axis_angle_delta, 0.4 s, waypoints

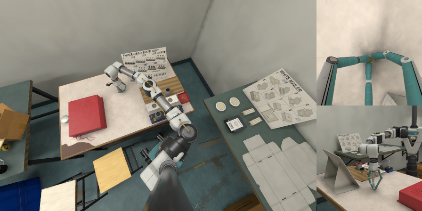R 772 -153 13, -3 3 -100, 69 -73 -4, 9, tips 0 -5 198, 12 5 198, -13 5 198. Base. Camera 132 -45 988, 25 -25 -93, -70 -71 0

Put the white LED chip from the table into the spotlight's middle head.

position: 0.0 0.0 2.3; rotation: 0.20 0.97 0.12 0.1; gripper: 0.0; thumb: 0.0 0.3 -0.1; index: -0.8 -0.3 -0.3; middle: 0.9 -0.3 -0.3
base: 0.0 0.0 0.0
